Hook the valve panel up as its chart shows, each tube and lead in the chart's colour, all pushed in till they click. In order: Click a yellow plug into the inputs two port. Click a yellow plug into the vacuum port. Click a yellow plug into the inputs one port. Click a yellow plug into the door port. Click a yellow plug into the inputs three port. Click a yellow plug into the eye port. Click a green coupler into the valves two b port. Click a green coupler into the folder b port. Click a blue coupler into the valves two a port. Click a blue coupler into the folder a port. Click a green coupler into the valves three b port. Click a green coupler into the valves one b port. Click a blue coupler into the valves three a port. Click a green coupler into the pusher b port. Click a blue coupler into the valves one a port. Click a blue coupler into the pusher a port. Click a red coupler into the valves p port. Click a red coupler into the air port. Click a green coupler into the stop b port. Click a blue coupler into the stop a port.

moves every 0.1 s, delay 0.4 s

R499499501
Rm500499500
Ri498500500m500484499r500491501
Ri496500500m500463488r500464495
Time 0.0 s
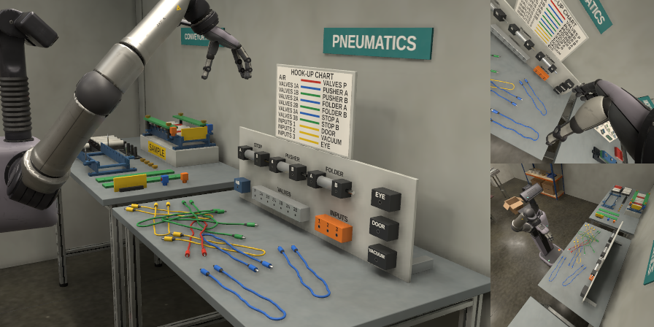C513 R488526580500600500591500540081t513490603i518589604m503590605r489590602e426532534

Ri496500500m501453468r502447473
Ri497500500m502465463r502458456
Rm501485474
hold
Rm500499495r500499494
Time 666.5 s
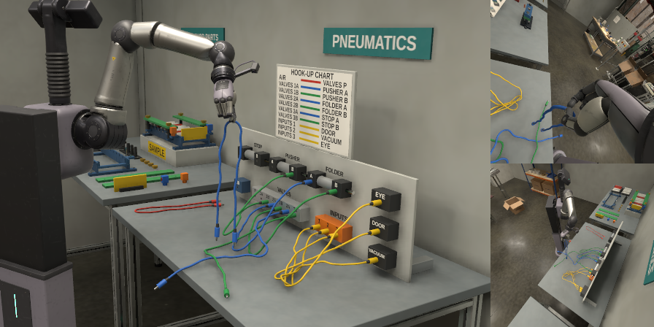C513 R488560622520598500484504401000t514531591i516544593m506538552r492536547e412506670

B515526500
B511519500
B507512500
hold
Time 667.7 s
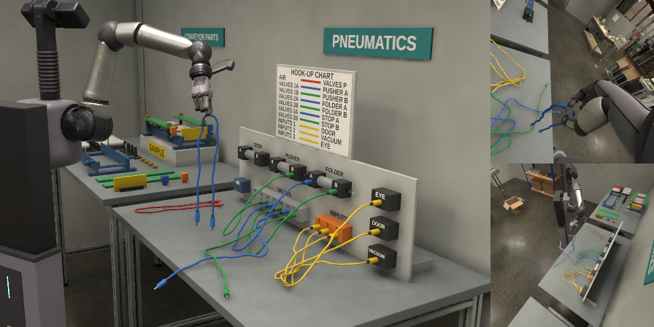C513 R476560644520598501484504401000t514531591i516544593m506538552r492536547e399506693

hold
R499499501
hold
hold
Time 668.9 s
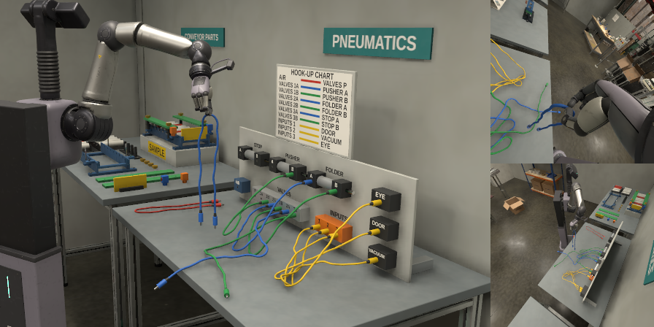C513 R476560644520598501484504401000t514531591i516544593m506538552r492536547e399506693

hold
hold
hold
hold
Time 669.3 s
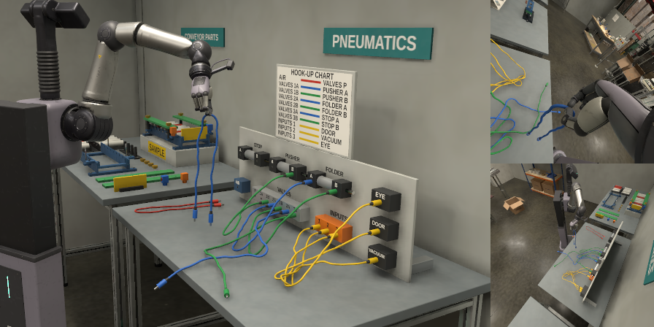C513 R476560644520598501484504401000t514531591i516544593m506538552r492536547e399506693

hold
hold
hold
hold
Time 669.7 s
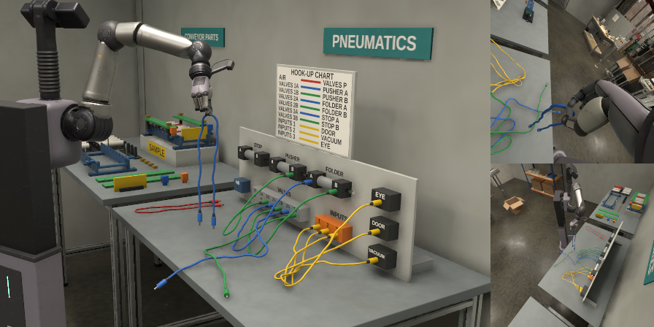C513 R476560644520598501484504401000t514531591i516544593m506538552r492536547e399506693

hold
hold
hold
hold
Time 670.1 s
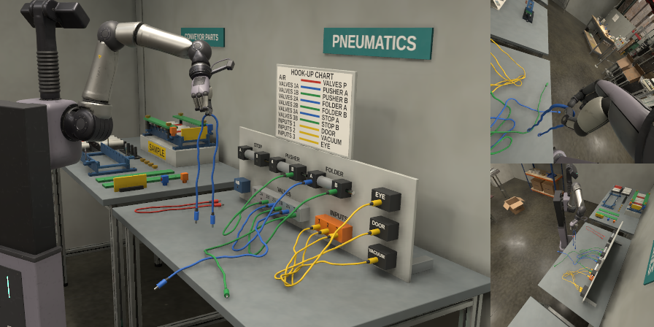C513 R476560644520598501484504401000t514531591i516544593m506538552r492536547e399506693

hold
hold
hold
hold
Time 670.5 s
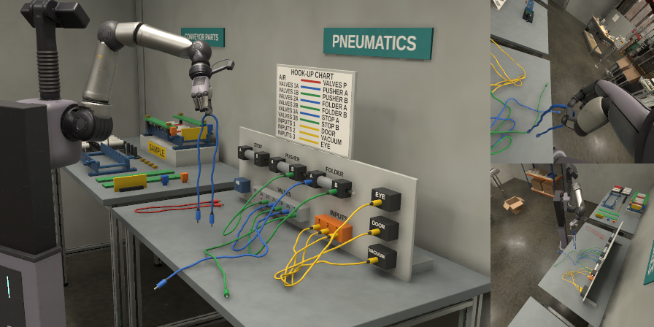C513 R476560644520598501484504401000t514531591i516544593m506538552r492536547e399506693

hold
hold
hold
hold
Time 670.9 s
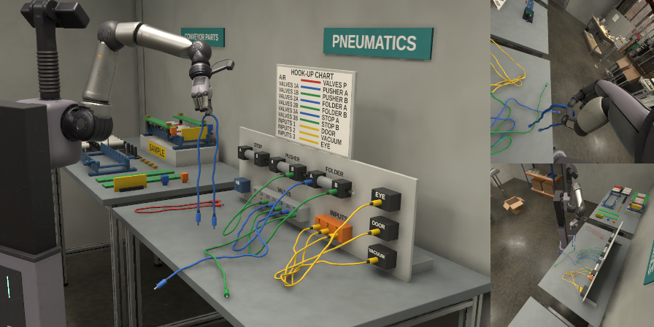C513 R476560644520598501484504401000t514531591i516544593m506538552r492536547e399506693

hold
hold
hold
hold
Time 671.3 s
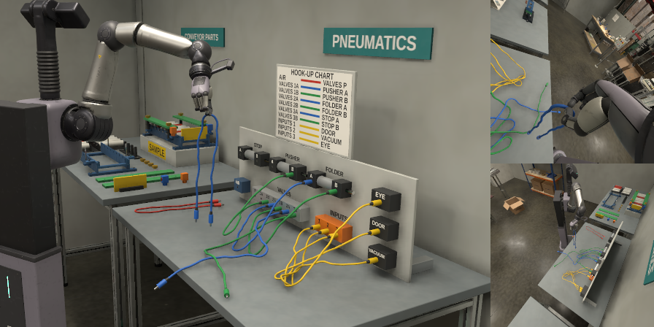C513 R476560644520598501484504401000t514531591i516544593m506538552r492536547e399506693

hold
hold
hold
hold
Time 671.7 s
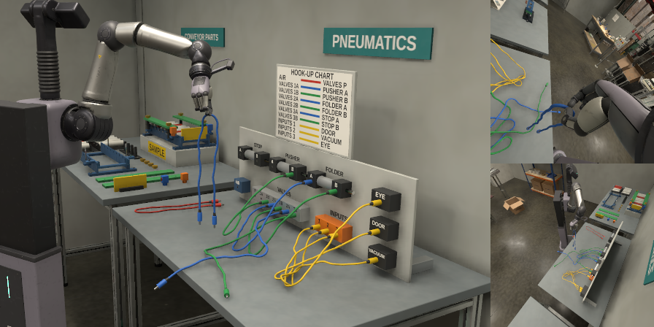C513 R476560644520598501484504401000t514531591i516544593m506538552r492536547e399506693

hold
hold
hold
hold
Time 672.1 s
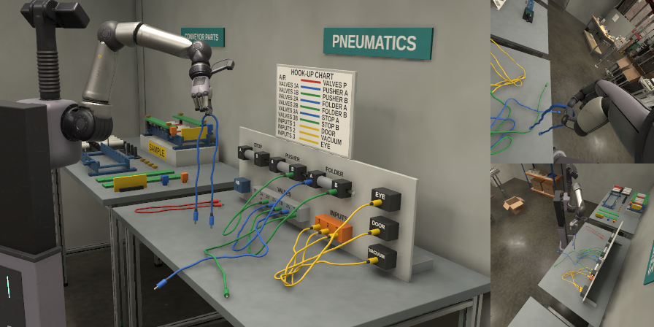C513 R476560644520598501484504401000t514531591i516544593m506538552r492536547e399506693

hold
hold
hold
hold
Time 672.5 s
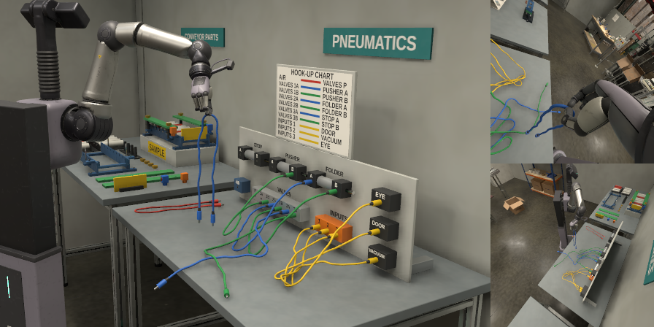C513 R476560644520598501484504401000t514531591i516544593m506538552r492536547e399506693

hold
hold
hold
hold
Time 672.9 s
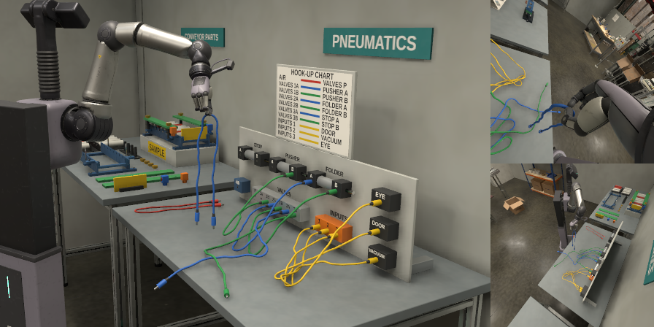C513 R476560644520598501484504401000t514531591i516544593m506538552r492536547e399506693

hold
hold
hold
hold
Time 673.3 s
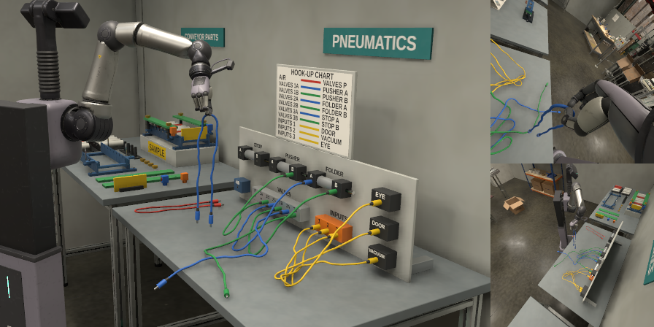C513 R476560644520598501484504401000t514531591i516544593m506538552r492536547e399506693

hold
hold
hold
hold
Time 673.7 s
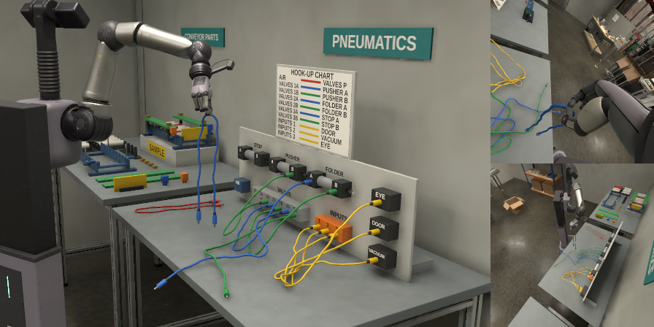C513 R476560644520598501484504401000t514531591i516544593m506538552r492536547e399506693

hold
hold
hold
hold
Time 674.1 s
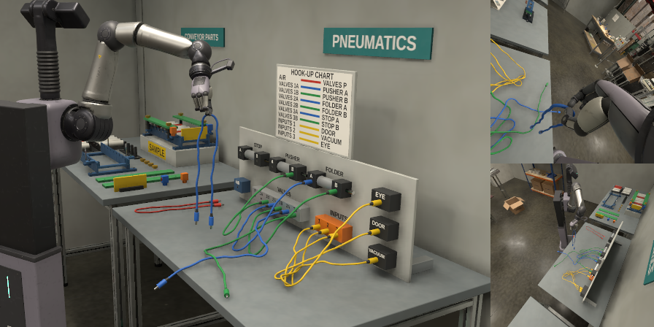C513 R476560644520598501484504401000t514531591i516544593m506538552r492536547e399506693

hold
hold
hold
hold
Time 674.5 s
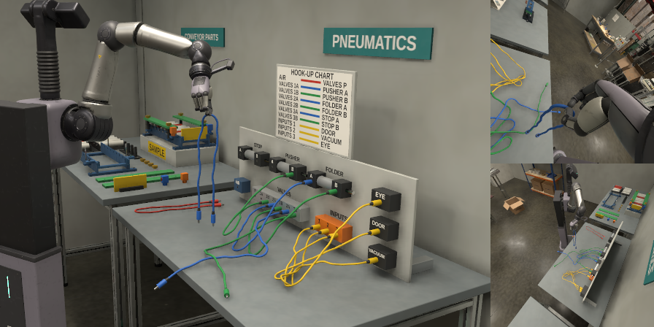C513 R476560644520598501484504401000t514531591i516544593m506538552r492536547e399506693

hold
hold
hold
hold
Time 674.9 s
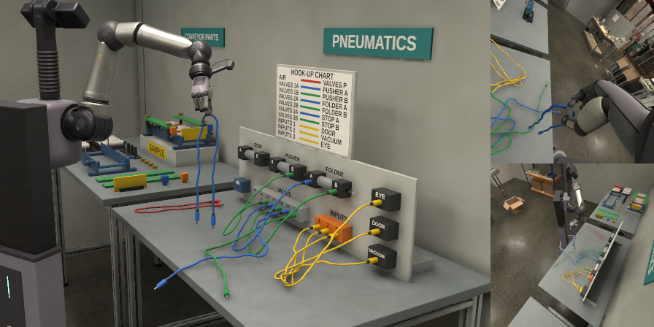C513 R476560644520598501484504401000t514531591i516544593m506538552r492536547e399506693

hold
hold
hold
hold
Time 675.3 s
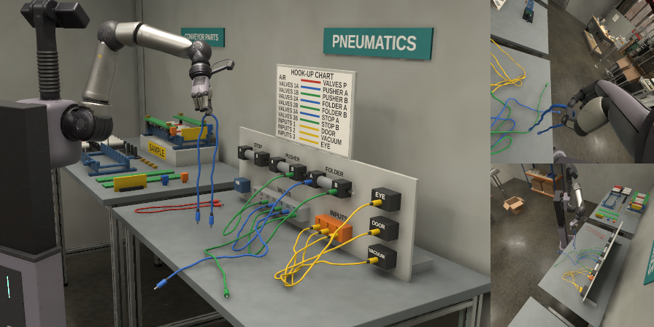C513 R476560644520598501484504401000t514531591i516544593m506538552r492536547e399506693

hold
hold
hold
hold
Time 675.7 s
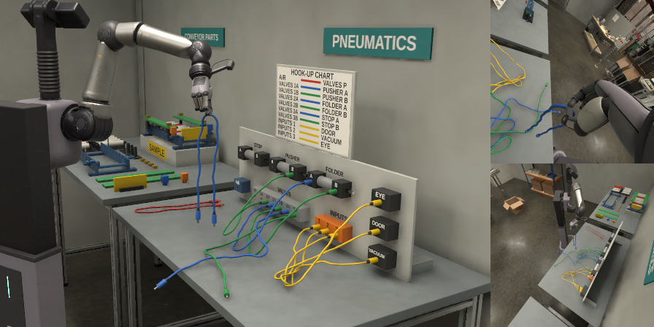C513 R476560644520598501484504401000t514531591i516544593m506538552r492536547e399506693

hold
hold
hold
hold
